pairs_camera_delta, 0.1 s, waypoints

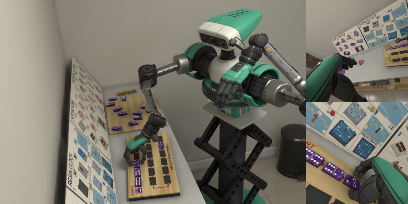R -74 270 1556, 5 89 44, -100 8 -5, 35, tips 16 22 124, 23 72 126, 6 73 126, -10 42 57, -22 41 52. L 275 -13 1224, 4 89 45, 83 -28 48, 96, tips 15 12 123, 21 -106 124, 4 -106 125, -13 -107 122, -28 -104 102. Base. Camera 992, -7 -88 -46

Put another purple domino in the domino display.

R: position x=-2 y=-20 z=-5 rotation rx=+0.3 ry=-0.1 rz=+0.2 grip=+2 thumb thumb_x=-1 thumb_y=-2 thumb_z=+0 index index_x=+0 index_y=+1 index_z=+0 middle middle_x=+0 middle_y=+1 middle_z=+0 ring ring_x=+0 ring_y=-3 ring_z=+7 little little_x=+1 little_y=-1 little_z=+7 | L: position x=+0 y=+0 z=+0 | base forward=+0 left=+0 turn_left=+0.0
